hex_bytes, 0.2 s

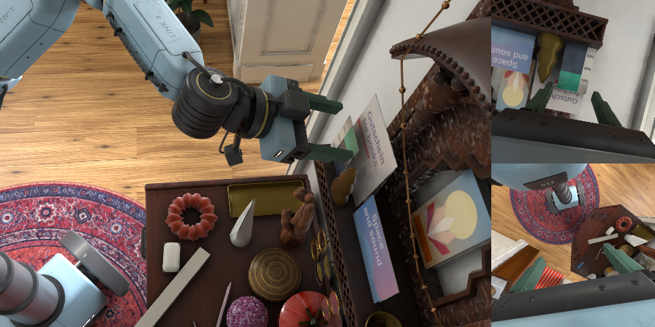R -338 466 135, 0 100 0, 62 0 78, 110. L 186 531 336, 94 34 7, -8 1 100, 72. Camera 987, 9 88 46, 100 -10 0

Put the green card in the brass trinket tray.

7FF7FF8008008008010007F57EE8B7801800800583
